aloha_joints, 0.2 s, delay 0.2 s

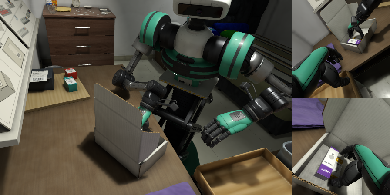R joints 41 14 -53 113 -4 -96 62, 495 11 812, 12 5 -99, 98 -13 11, 82, tips 15 -2 124, 21 95 125, 4 96 125, -12 97 122, -28 96 106. L joints -19 63 38 135 92 -66 -14, 395 261 920, 5 -17 -98, -74 65 -16, 57, tips 15 -11 124, 22 -84 126, 4 -83 126, -12 -83 121, -28 -85 109. Torso joints 192. Base. Camera 976 294 1402, -73 -40 -56, -54 83 11
[-0.335, 1.095, 0.659, 2.350, 1.605, -1.148, -0.240, 0.60, 0.015, -0.011, 0.124, 0.022, -0.084, 0.126, 0.004, -0.083, 0.126, -0.012, -0.083, 0.121, -0.028, -0.085, 0.109, 0.719, 0.244, -0.931, 1.978, -0.067, -1.677, 1.084, 0.86, 0.015, -0.002, 0.124, 0.021, 0.095, 0.125, 0.004, 0.096, 0.125, -0.012, 0.097, 0.122, -0.028, 0.096, 0.106, 0.192, 0.000, 0.000, 0.000]

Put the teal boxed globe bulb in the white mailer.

[-0.243, 1.040, 0.568, 2.335, 1.557, -1.209, -0.241, 0.59, 0.015, -0.011, 0.124, 0.022, -0.084, 0.126, 0.004, -0.083, 0.125, -0.012, -0.083, 0.121, -0.028, -0.085, 0.109, 0.624, 0.177, -0.855, 1.953, -0.141, -1.653, 0.990, 0.86, 0.015, -0.002, 0.124, 0.021, 0.095, 0.125, 0.004, 0.096, 0.125, -0.012, 0.097, 0.122, -0.028, 0.097, 0.106, 0.213, 0.000, 0.000, 0.000]
